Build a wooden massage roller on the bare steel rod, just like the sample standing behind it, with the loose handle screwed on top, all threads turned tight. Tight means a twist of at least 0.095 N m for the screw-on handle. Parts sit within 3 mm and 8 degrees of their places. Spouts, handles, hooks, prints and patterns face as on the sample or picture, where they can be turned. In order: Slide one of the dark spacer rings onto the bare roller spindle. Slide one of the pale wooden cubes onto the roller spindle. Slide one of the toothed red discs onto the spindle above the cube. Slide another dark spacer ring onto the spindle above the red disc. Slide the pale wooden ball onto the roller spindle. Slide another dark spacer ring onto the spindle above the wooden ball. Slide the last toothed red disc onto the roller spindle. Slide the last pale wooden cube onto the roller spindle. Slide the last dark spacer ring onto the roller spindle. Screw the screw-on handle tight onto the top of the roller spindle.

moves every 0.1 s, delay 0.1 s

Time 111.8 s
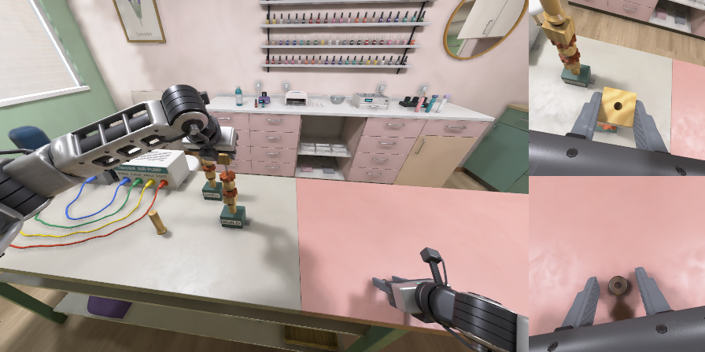C536 R581630308495579561600500507046e626555225 L471562362508575565599500488038e403543299 E506536

L498493480
L497498474
L497500474
L498501483
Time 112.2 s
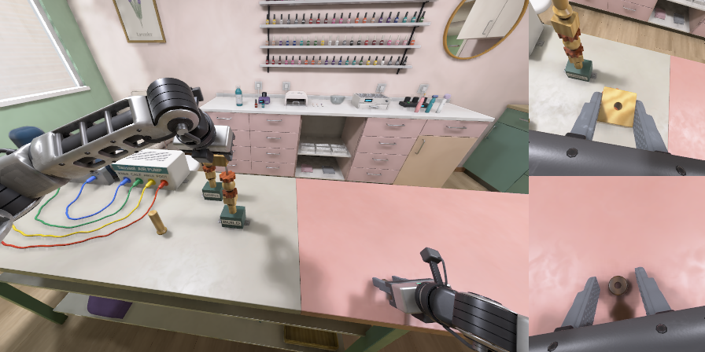C535 R581630308495579561600500507046e626555225 L470559353508575566599500488038e401542298 E506536

hold
hold
hold
L501501513
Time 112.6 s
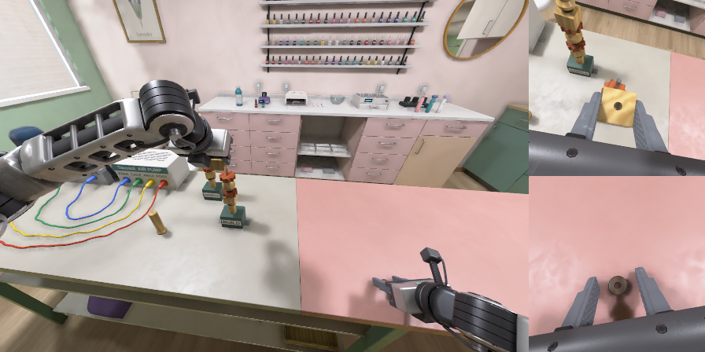C536 R581630308495579561600500507046e626555225 L469559351508575566599500488038e399542297 E506536

L503501526
L503502528
L503502522
L501504512
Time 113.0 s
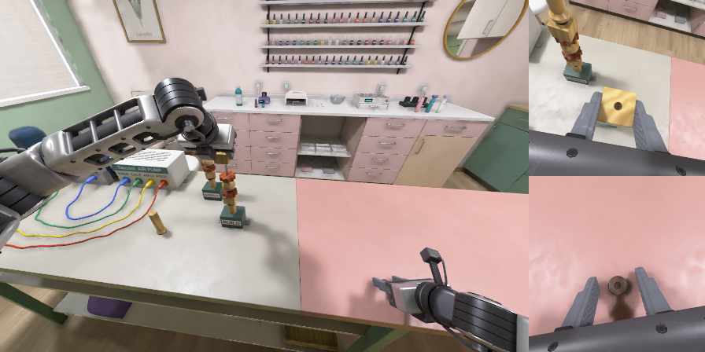C536 R581630308495579561600500507046e626555225 L470560360508575565599500489038e402543299 E506536

L500506504
L500507500
L500506500
L500504500
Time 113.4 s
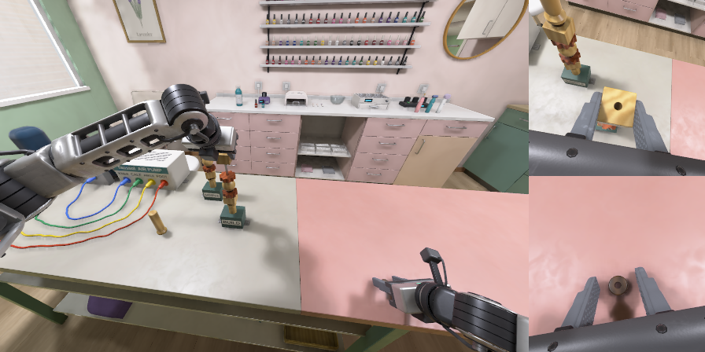C535 R581630308495579561600500507046e626555225 L471563362508575566599500488038e403544300 E506536

hold
hold
hold
L500507500e499501499
L500514500e498502498
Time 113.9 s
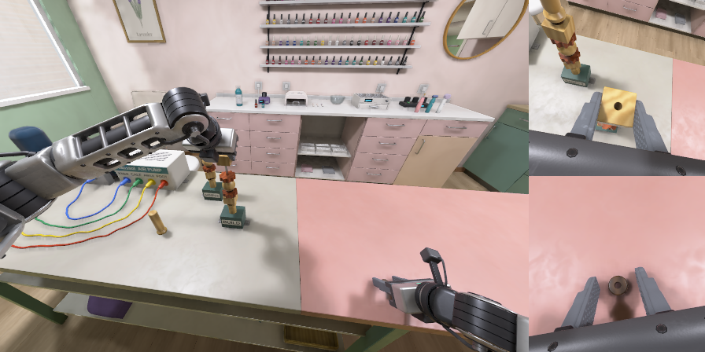C535 R581630308495579561600500507046e626555225 L471564362508575566599500488038e403544299 E506536

L500513499
hold
hold
hold
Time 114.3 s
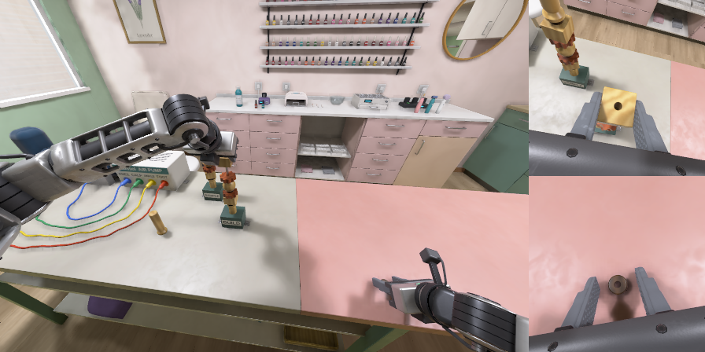C535 R581630308495579561600500507046e626556226 L471564362509573568599499488038e402545299 E506536

L498505500
L498497500
L499496501496500501500
L501497501495500501500
L501502500494500501500
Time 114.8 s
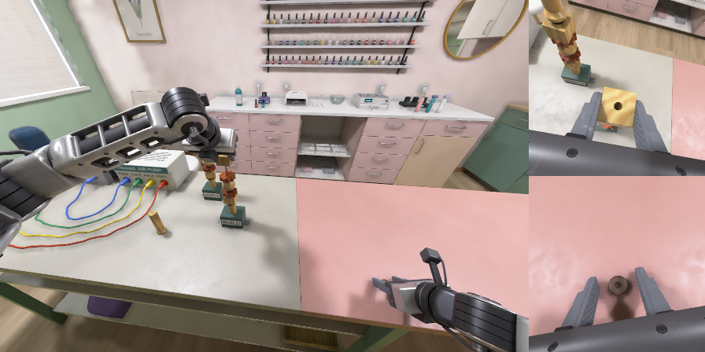C536 R581630308495579561600500507046e626555225 L470563362508576565599500488038e403543299 E506536

L500505501495500501500
L500504500499500504500
L500502499503500506500
L501502499505500506500
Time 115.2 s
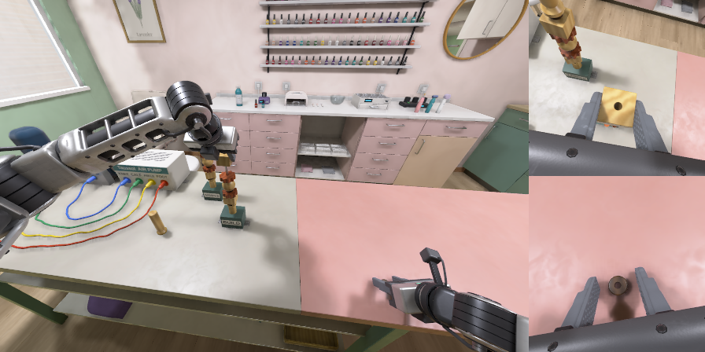C535 R581630308495579561600500507046e626555225 L471564362505580560599502488038e405543301 E506536

L500502500507501503500
L500502499508501500500
L499502499507500497500
L499502499505500494500
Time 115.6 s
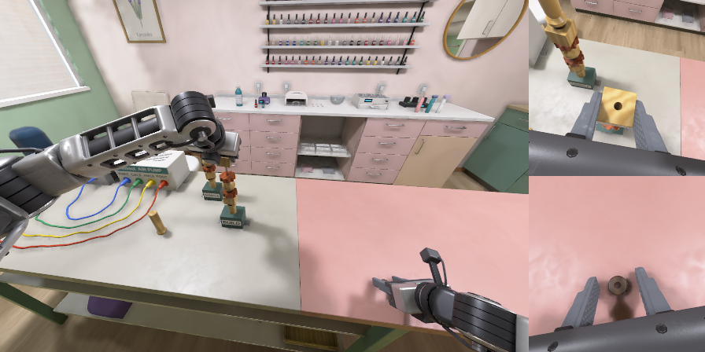C535 R581630308495579561600500507046e626555225 L471564362502573568599508488038e404543300 E506536

L499502500503500492500
L499501500500500492500
L499500500497500493500
L499500501494501495500
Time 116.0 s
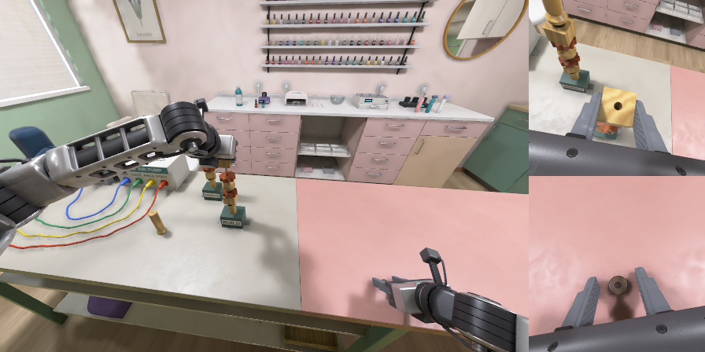C536 R581630308495579561600500507046e626555225 L470565362509570571599498488038e400545297 E506536

L499501501492501497500
L500500501492500500500
L501500501493500503500
L501500500497500506500
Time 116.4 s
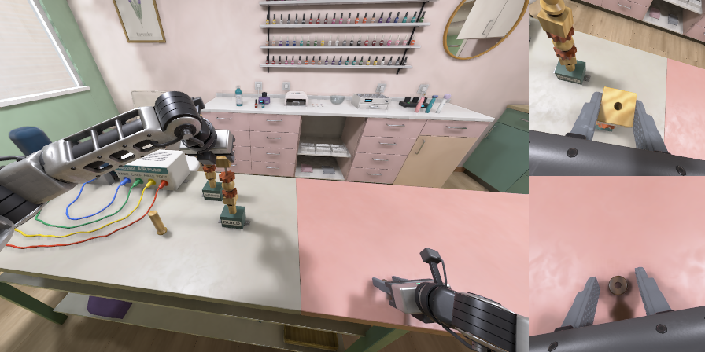C535 R581630308495579561600500507046e626555225 L470565362513576563599493488038e401545298 E506536

L501501500502500506500
L501501499505500504500
L500503499505500501500
hold
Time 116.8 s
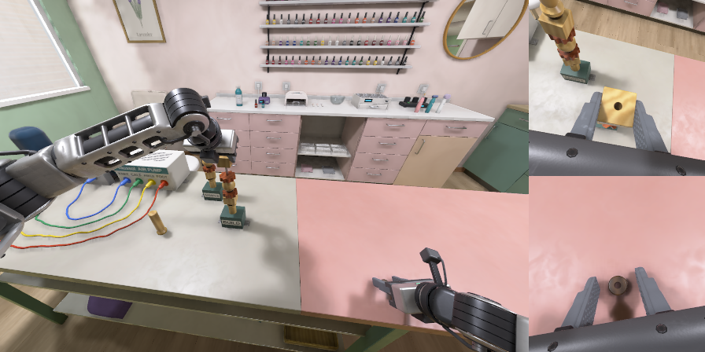C535 R581630308495579561600500507046e626555225 L471565362508577564599500488038e403544299 E506536

hold
hold
hold
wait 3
L500510500
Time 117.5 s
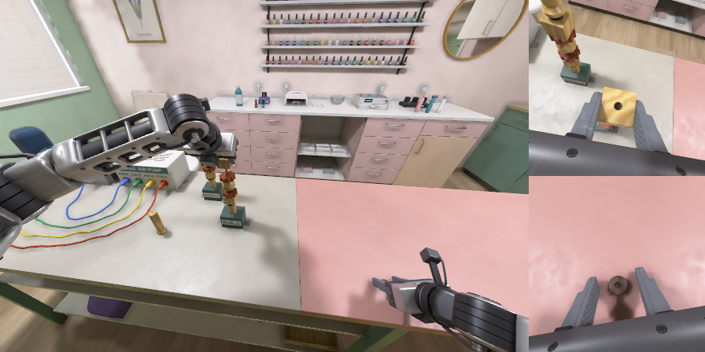C535 R581630308495579561600500507046e626555225 L470566362508575566599500488038e402545299 E506536

L500519501
L499520501
L500515500
L500508499
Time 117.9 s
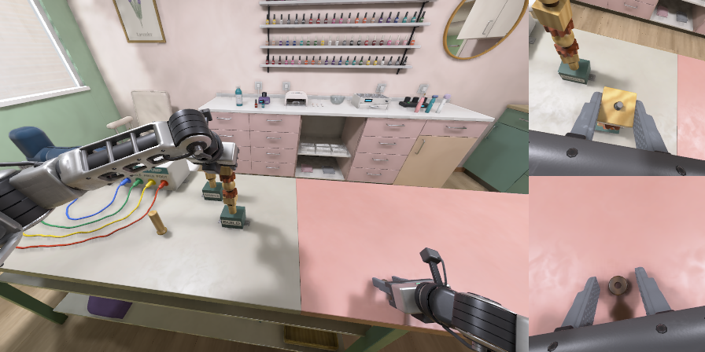C536 R581630308495579561600500507046e626555225 L470572362508575566599500488038e402547298 E506536

hold
L500500500
R500501500501500500460 L500500500500500500517
R500501500501500500460
R500500500500500500463
